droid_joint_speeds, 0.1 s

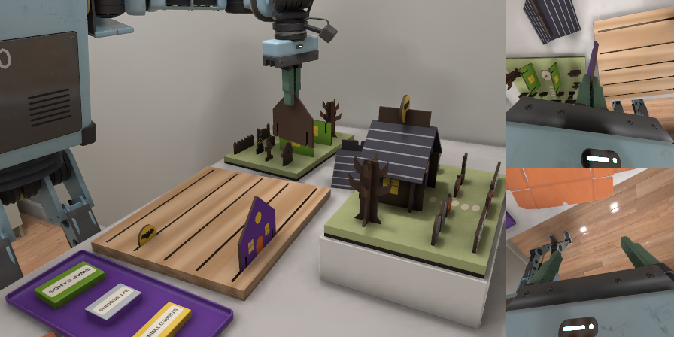R joints 68 102 -48 119 -81 90 -160, 310 -507 1057, 0 0 -100, 0 -100 0, 110. L joints 96 65 -78 102 86 -93 27, 467 386 996, 0 0 -100, -15 -99 0, 4. Torso joints 476. Base. Camera 1026 -334 1235, -63 67 -40, 74 67 -5

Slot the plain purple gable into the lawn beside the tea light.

[0.00, -0.01, 0.00, 0.00, 0.00, 0.00, 0.00, 0.00, -0.03, 0.27, 0.13, -0.07, 0.06, -0.08, 1.12, 1.00, 0.000, 0.000, 0.000, 0.00]
